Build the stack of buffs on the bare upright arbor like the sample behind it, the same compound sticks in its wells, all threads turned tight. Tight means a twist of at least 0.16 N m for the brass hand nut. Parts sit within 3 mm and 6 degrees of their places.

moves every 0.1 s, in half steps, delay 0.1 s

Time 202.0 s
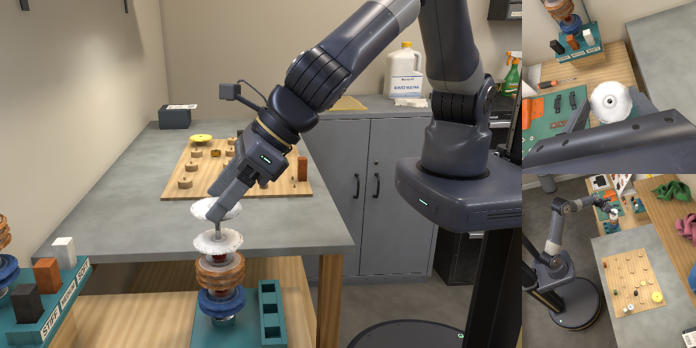C521 R480568388436577495491500600073e569479442

R501516501
hold
hold
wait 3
R500498506
hold
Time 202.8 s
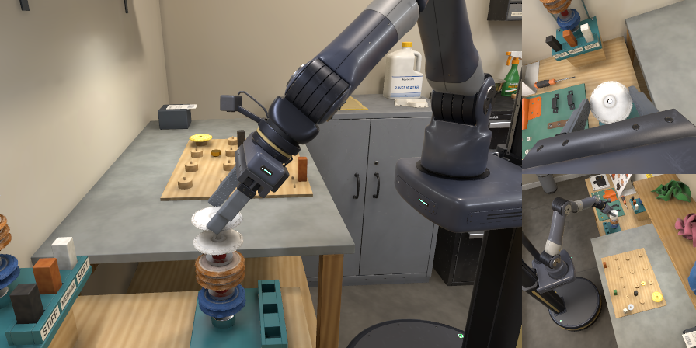C521 R480571387436576494491500600073e568480442

hold
hold
R501514501
R501530501
R501532501
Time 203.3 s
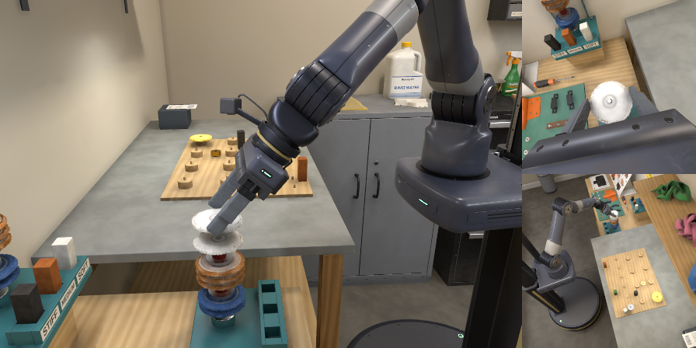C521 R480574388436577495491500600073e568480441

R501522501500500500515
hold
R501502501
hold
hold
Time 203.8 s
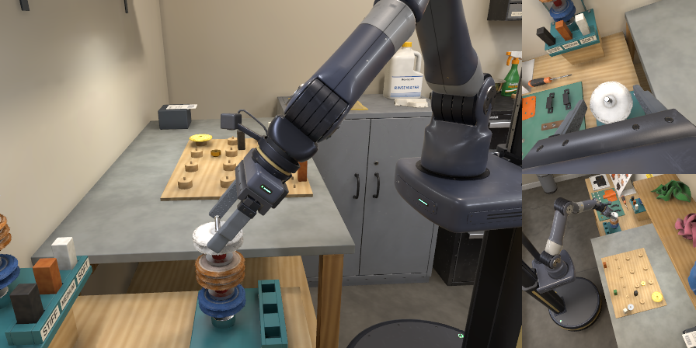C521 R480578388436577495491500600088e566483440

hold
R517480504
R531464510
R537458537500502500500
R533466568500506500469
R523478590500516500500
